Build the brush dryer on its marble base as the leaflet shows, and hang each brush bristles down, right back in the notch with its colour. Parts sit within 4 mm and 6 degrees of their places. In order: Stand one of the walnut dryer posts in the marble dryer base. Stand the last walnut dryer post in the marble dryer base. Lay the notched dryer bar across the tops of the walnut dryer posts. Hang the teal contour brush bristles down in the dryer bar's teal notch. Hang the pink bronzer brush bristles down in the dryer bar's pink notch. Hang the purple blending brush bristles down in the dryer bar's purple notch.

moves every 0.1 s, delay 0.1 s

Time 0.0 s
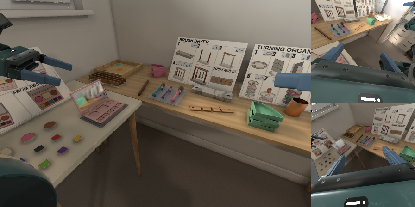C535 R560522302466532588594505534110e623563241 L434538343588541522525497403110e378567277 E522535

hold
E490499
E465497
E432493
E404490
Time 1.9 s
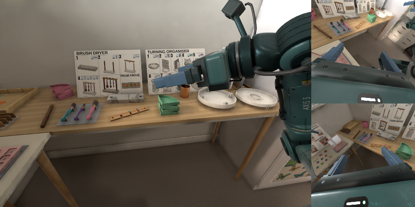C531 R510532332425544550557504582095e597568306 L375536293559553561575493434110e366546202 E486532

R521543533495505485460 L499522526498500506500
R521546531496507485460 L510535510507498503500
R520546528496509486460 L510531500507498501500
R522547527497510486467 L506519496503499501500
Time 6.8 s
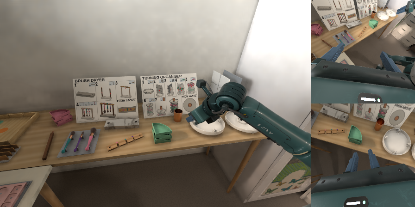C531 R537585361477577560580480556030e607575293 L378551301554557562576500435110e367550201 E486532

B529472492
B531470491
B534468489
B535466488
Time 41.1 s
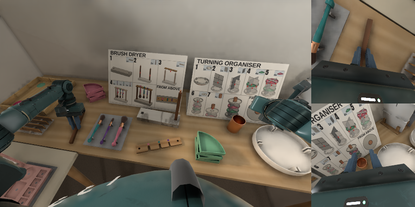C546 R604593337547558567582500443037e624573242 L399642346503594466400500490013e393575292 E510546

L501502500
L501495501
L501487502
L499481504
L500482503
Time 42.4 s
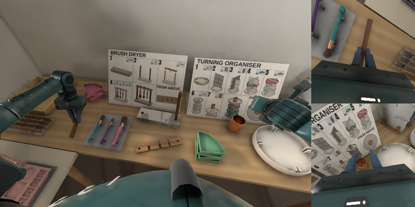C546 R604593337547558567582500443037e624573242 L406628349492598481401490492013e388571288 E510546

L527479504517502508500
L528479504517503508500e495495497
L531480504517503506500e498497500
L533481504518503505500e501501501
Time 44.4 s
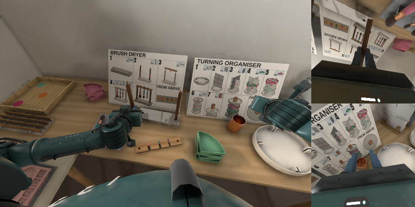C546 R604593337547558567582500443037e624573242 L476608351512539592401509509013e396587282 E510546

L509506505515509492500
L507506504514509493500e494501491
L505505503510507495500
L503502502506504497500
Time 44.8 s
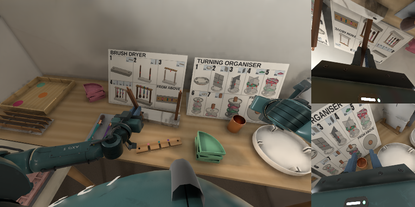C546 R604593337547558567582500443037e624573242 L479610353527518595404516524013e394588278 E510546

L501501501
L500500500501500500500
hold
hold
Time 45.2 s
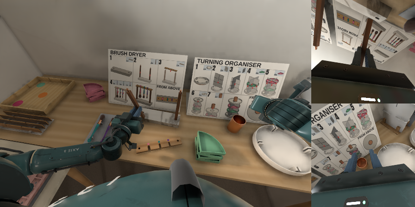C546 R604593337547558567582500443037e624573242 L479611353528515595405516526013e394588277 E510546

L498502511
L497504522
L496505525
L496506524501500501500
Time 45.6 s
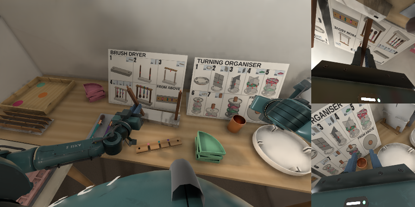C546 R604593337547558567582500443037e624573242 L478612360528515595405516526013e395588279 E510546

L498507517
L499508511
L499508505
L499507501
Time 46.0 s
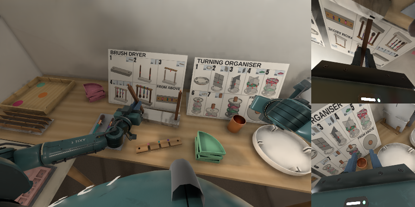C546 R604593337547558567582500443037e624573242 L477615366528515595404515526013e397589280 E510546

L500505500
hold
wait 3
L500502500
L500503500e501499502
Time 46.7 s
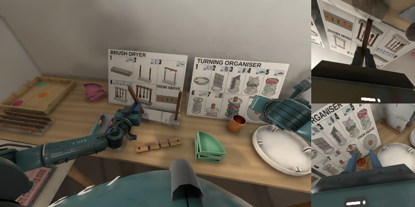C546 R604593337547558567582500443037e624573242 L477617366528515595404515526013e398590280 E510546

Le501499502
L500503500
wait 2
L501502499
L501501498
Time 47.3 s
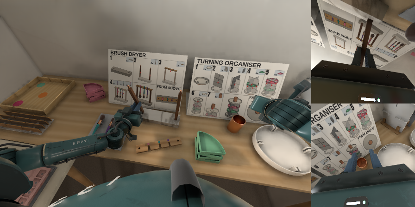C546 R604593337547558567582500443037e624573242 L477617366528514595404515526013e398590281 E510546

L500501497
L499501495
L499501495499500499500
L499501496
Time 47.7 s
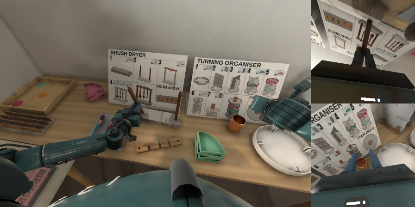C546 R604593337547558567582500443037e624573242 L477617365527514595404514525013e397590280 E510546

L497501497
L495502498498500501500
L498502500496500504500
L502502503494500507500
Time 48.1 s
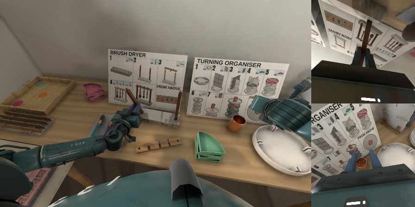C546 R604593337547558567582500443037e624573242 L476617364528515595404515526013e396589280 E510546

L503502504494500509500
L504503504494500509500
L506505505493500510500
L507505506493500511500
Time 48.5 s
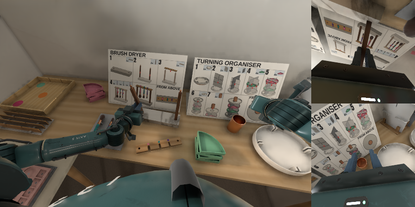C546 R604593337547558567582500443037e624573242 L478617366526525593403507525013e397588283 E510546

L505505504495500507500
hold
L500501501
hold
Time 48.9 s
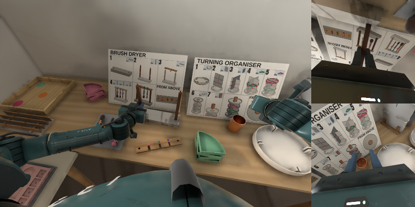C546 R604593337547558567582500443037e624573242 L480619367523534591403500524013e400587288 E510546

L500501501
L500504502
L500507502
L501508502
L501509502e503501501
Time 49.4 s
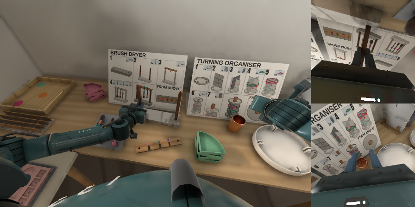C546 R604593337547558567582500443037e624573242 L480620368522534591403500524013e401588287 E510546

hold
L500504502
hold
hold
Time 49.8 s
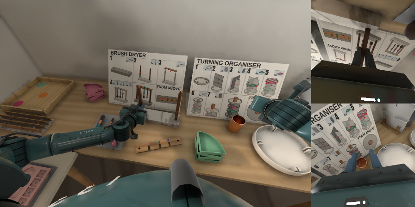C546 R604593337547557567582500443037e624573242 L480622368522534591403499524013e401587288 E510546

L500503501501500500524
hold
hold
hold
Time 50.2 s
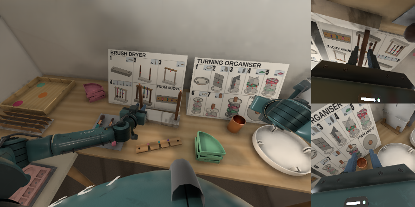C546 R604593337547558567582500443037e624573242 L480623368522534591403499524036e402588287 E510546

hold
hold
hold
hold
L498497492
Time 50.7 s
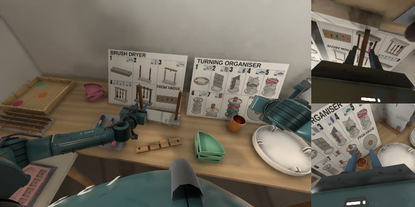C546 R604593337547558567582500443037e624573242 L480622368522533592403499524037e402588287 E510546

L495494483
L493492477499500499500
L493491475497500497527
L495494482493499492500
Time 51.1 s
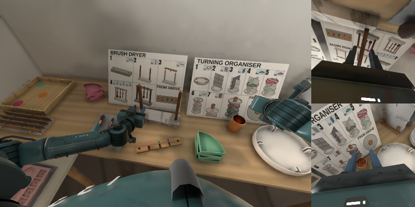C546 R604593337547558567582500443037e624573242 L478620360523534591403501524037e396586283 E510546

L497499490490498488500e489491498
L498501496488498486500e491490500
L499501498487498486500
L499501497487498486500
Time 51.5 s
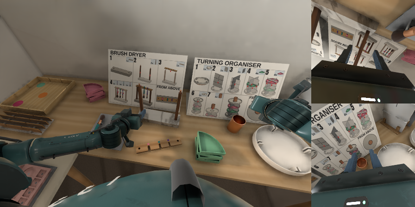C546 R604593337547558567582500443037e624573242 L477619356528544586405522520064e392583282 E510546

L500500497487497486500
L500500496487497487500
L501500496487497487500
L501500496486496487500
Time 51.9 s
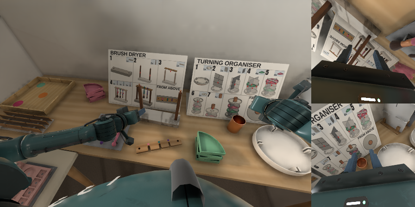C546 R604593337547558567582500443037e624573242 L477619354535553577411545509064e389580282 E510546

L501500496486496488500
L502500494486496488500
L502500494486495488500
L502500494486495489500
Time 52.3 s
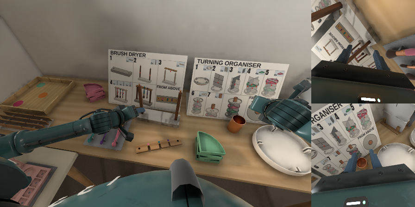C546 R604593337547558567582500443037e624573242 L478619352541562567422562492064e388578282 E510546

L502500494486495489500
L502500493486494489500e497494502
L503501492486494489500
L503501491486494489500
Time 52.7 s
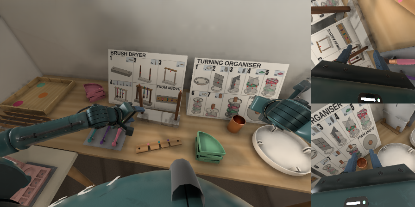C546 R604593337547558567582500443037e624573242 L479619349547567557435570471064e387576282 E510546

L502501491485494489500
L502502491485494490500
L502502490486493490500
L503502489486493490500
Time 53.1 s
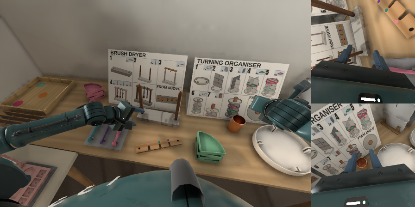C546 R604593337547558567582500443037e624573242 L480620345553571547451571449064e386575281 E510546

L503502489485493490500
L503503489485493490500
L503504488486493490500
L503504487486492491500
